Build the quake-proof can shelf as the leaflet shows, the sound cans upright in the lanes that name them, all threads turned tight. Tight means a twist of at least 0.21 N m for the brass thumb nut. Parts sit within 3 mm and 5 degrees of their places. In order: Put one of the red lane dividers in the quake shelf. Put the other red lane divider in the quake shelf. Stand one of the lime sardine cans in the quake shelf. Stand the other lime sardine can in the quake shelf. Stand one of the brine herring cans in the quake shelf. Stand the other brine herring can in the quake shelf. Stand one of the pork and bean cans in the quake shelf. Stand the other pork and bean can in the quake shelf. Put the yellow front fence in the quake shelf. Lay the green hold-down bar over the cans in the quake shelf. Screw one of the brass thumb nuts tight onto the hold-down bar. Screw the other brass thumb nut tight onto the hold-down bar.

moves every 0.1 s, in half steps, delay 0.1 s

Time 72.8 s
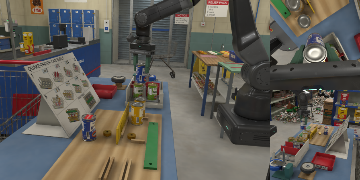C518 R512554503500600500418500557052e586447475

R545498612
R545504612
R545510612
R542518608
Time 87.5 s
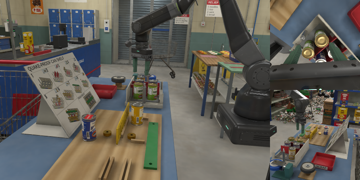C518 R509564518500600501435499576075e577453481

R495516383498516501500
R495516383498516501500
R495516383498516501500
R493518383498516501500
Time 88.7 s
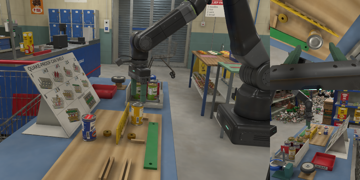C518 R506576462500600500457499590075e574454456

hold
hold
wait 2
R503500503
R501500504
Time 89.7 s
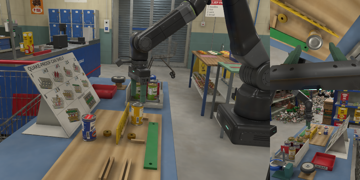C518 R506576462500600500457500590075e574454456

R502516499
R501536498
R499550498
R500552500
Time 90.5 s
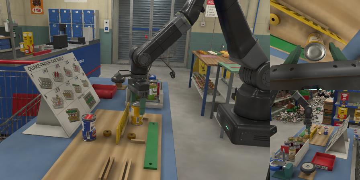C518 R506591462500600500458500591075e564461455

hold
hold
R501498502500500500460
R501498502500500500490
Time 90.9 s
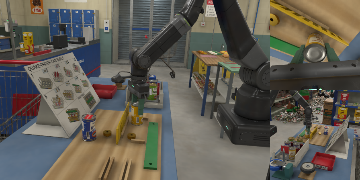C518 R506591462500600500458500591052e564461455

R502498501501500502490
R502498499501500502490
hold
hold
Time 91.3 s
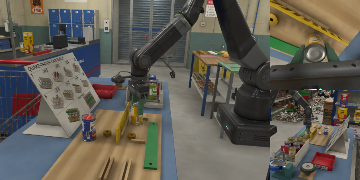C518 R506591462500600501458499591052e564461455

hold
R502498501498500501500
hold
hold
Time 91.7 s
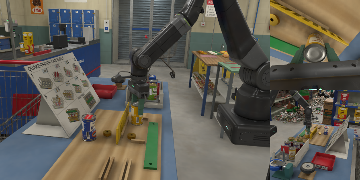C518 R506591462500600500458500591052e564461455

hold
R502478501
R504452505
R506422521500496500500
R512402540500494500500
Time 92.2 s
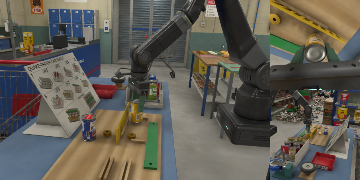C518 R506584463500600500457500590052e570456457

R520402567500490500500
R525416591500488500500
R527432607502486499500
R530446614502484499500
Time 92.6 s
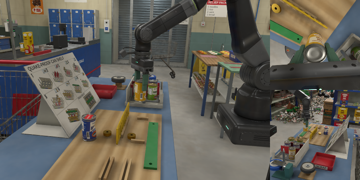C518 R510565479500600499450500587052e583448466

R531458618500482500500
R531466620500482500500
R532474622502482499500
R532478624502482499500
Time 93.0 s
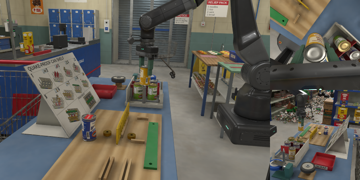C518 R516556505500600499439500579052e588447475

R535484625502482499500
R533488626502482499500
R532492624502482499500
R532498624500484500500
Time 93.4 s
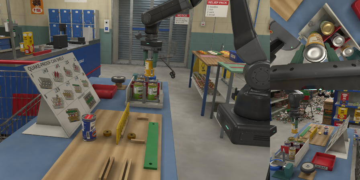C518 R523553533500600500429500570052e587448486

R532508624500484500500
R531520620502482499500
R528540602502484501500
R521556577502488501500
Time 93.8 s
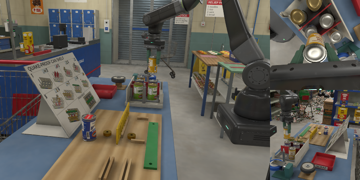C518 R530556559500600499420500560052e584454501

R513556544
R505544515
R502524501
hold
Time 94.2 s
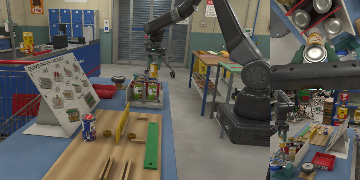C518 R532567568500600500418500557052e580459507

hold
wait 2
R501498496
R500498494
hold
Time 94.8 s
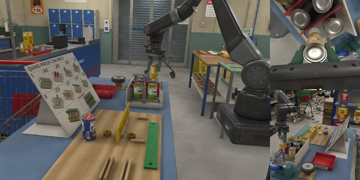C518 R532568568500600500418500557052e580459506

hold
hold
R501514498500498500500
R501532498
R501548498
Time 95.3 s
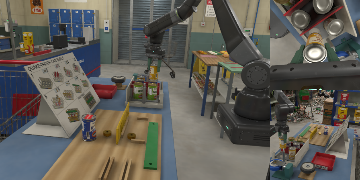C518 R531570568500600500418500557052e579460508

R503554497
R501550498
R502540499
R501528498
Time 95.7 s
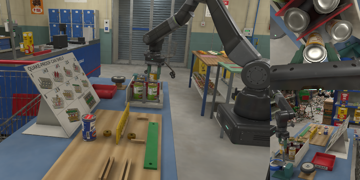C518 R531582568500600500418500557052e575465511

R503520497
R501514498
R502514499
hold
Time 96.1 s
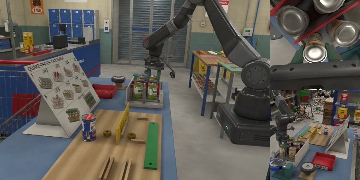C518 R531587568500600500418500557052e573467512

R501500498
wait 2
R501498498500500500510
R501498498500500500507
hold
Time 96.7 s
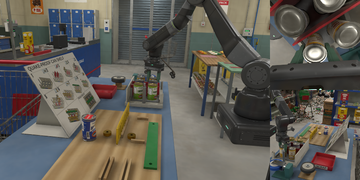C518 R531587568500600500418500557052e573467512

hold
hold
hold
R502488499
R501468498
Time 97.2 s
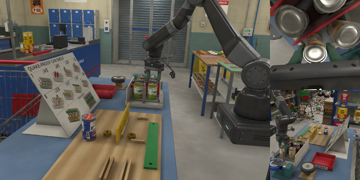C518 R531587568500600500418500557059e573466512

R501446496
R499430490
R491430469500496500473
R480442439500492500500
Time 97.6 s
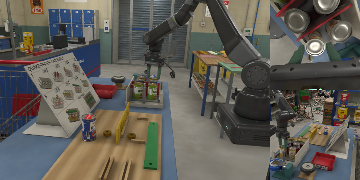C518 R531575566500600500417500556059e578460506

R469462409500488500500
R461480390500486500500
R457494383500484500500
R457500381500484500500
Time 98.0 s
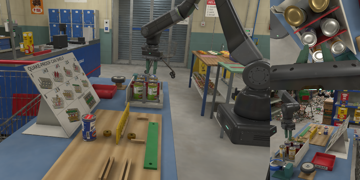C518 R523568546500600501412500548032e578455493

R458502379500484500500
R458500379498484501500
R459502381498484501500
R457502381498484501500
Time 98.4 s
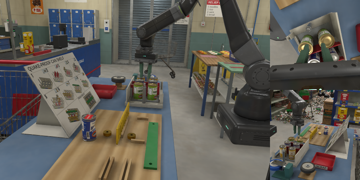C518 R514569520500600501407500537032e576453481

R457502381498484501500
R457502381498484501500
R457504381500484500500
R457506381500484500500
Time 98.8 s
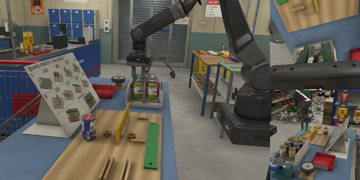C518 R504570494500600500403500525032e572454469

R461514389498484501500
R464526400498486501500
R474534426499490502500
R486536460
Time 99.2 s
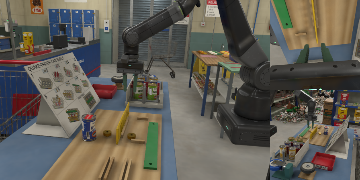C518 R495574470500600501401500514032e566458459

R496526487498498501500
R501512498
hold
hold
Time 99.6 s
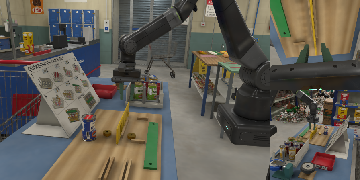C518 R494579467500600500401500513032e564460458

hold
hold
R501498502
R501498504
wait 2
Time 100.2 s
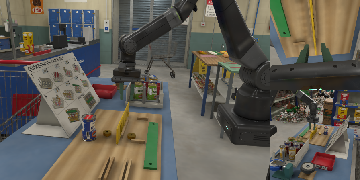C518 R494579467500600500401500513032e564460458

hold
R501514489
R502532479
R503546480
R501554489
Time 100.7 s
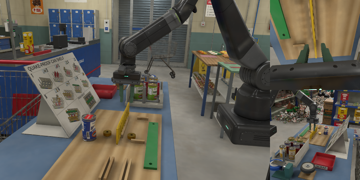C518 R494584464500600500401500513032e561463456

R501550496
R501540498500500500468
R504520499
hold
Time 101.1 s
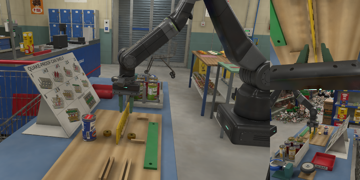C518 R494594463500600500401500513032e556467455

hold
R501498502
hold
hold
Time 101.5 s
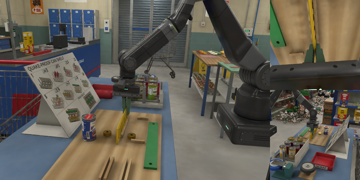C518 R494594463500600500401500513005e556467455

hold
R502480499
R502456501
R507426510
R513406521
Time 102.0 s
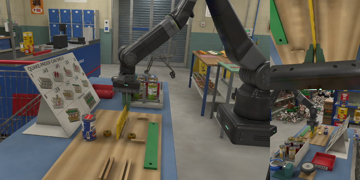C518 R494585464500600500401500513005e561463456

R526402545
R536410566500500500500
R546428585
R550444594
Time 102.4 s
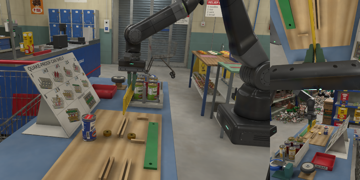C518 R501566478500600500401500513005e575453464

R553458601
R553466603
R556476604
R556482606
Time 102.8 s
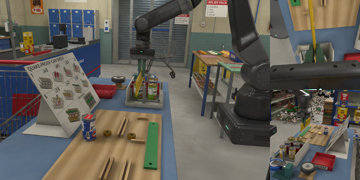C518 R513559500500600500401500513005e584448473

R558486606
R558490606
R556494606
R556496606
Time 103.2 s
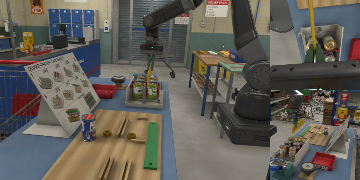C518 R525557524500600500401500513005e589447481

R556500606
R556508606
R556518604500498500500
R552530599
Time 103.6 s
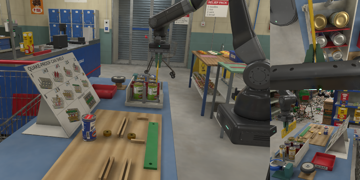C518 R537559548500600499401500512005e590449492

R543546583
R533558563
R518554534502500499500
R509540510
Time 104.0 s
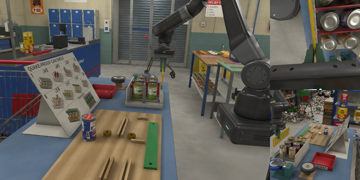C518 R544570562500600499401500512005e587454503

R504520499
R501506498
hold
hold
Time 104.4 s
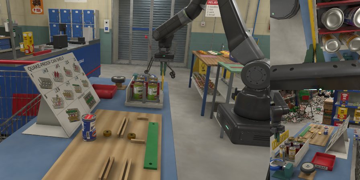C518 R544573562500600500401500512005e586455504

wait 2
R501496496
hold
R503498495
R503498495
hold
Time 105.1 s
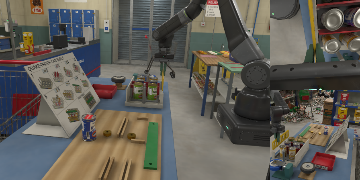C518 R544573562500600500401500512005e586455504

hold
R501510498
R499522498
R499530498
R501532498
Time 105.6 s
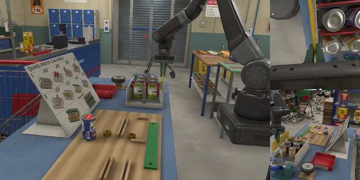C518 R544577562500600500401500512005e584457506

R501532498
R501532498
R501532498
R501530498
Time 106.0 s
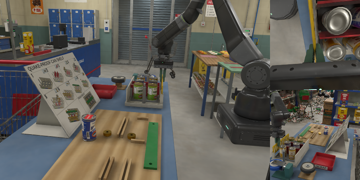C518 R544584562500600500401500512005e580460509

R501530498
R503524497
R503514497
hold
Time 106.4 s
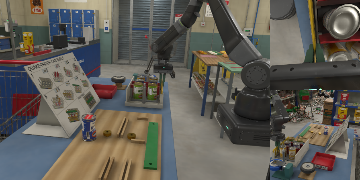C518 R544590562500600500401500512005e578462511

hold
R501498498
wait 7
R501498498500500500513
hold
hold
hold
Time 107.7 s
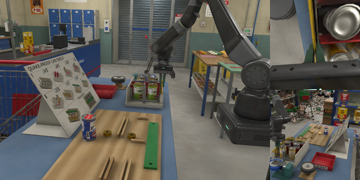C518 R544590562500600500401500512005e578462511

hold
hold
R501494498
R501478498
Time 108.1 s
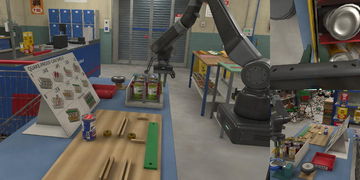C518 R544590562500600500401500512018e578462510

R501456498
R503424495
R500400487500500500538
R497394470
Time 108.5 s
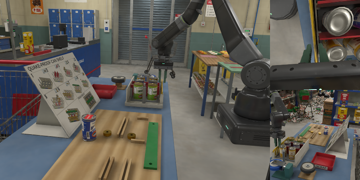C518 R544578561500600500401500512018e585455504

R492404450
R486428425
R482456405
R480486389
